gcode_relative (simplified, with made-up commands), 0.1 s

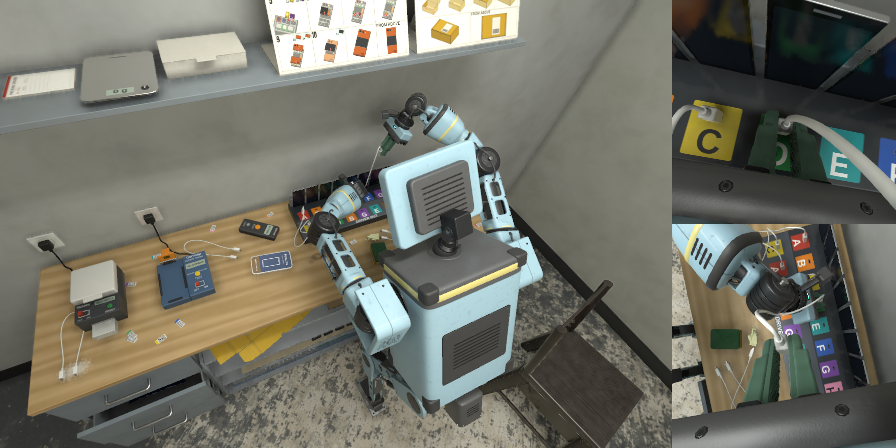R 604 -65 1207, 4 44 -90, 100 -2 3, 10. L 708 31 867, 58 -1 -81, -1 -100 0, 13. Base. Camera -231 565 2036, 54 -30 -78, -41 -91 6

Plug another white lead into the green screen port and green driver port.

T1 G91 G1 X0.0 Y0.0 Z0.0 A0.0 B0.0 C0.0 S0.2
T2 G91 G1 X0.3 Y-1.3 Z-0.8 A0.0 B0.0 C0.0 S0.4
